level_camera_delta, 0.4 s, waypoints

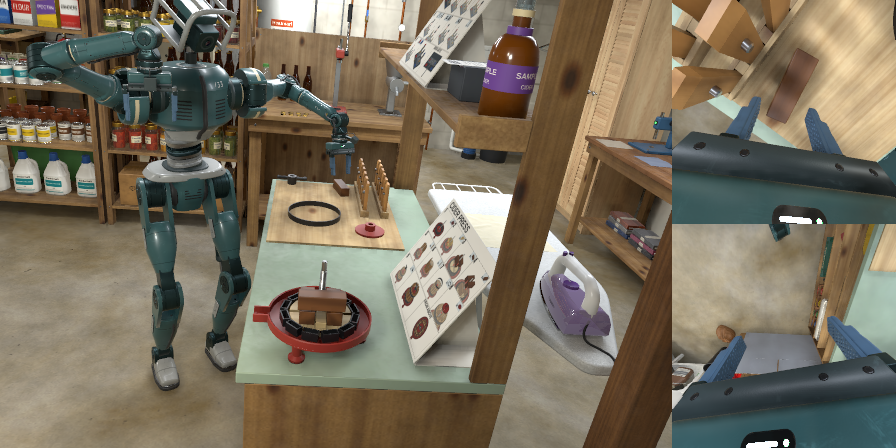R -479 389 1498, 0 100 0, 95 0 32, 110. L 86 711 2125, 12 97 -19, -86 0 -50, 61. Base. Camera 798, 4 41 91, 100 -9 0

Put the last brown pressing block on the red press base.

R500500500 L495500510501546500500 B500500500
